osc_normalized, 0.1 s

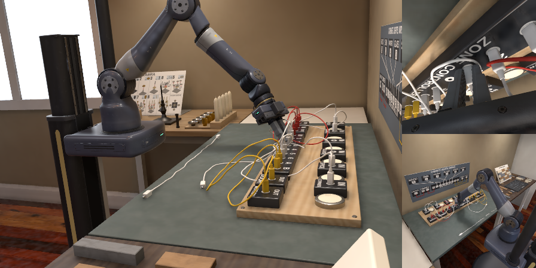R 659 -10 883, 51 -32 -80, 53 85 0, 12. Base. Camera 815 -1194 1187, -34 91 -22, 94 33 -7

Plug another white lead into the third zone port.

[0.000, 0.000, 0.003, 0.000, 0.000, 0.000, 1.00, 0.000, 0.000, 0.000]
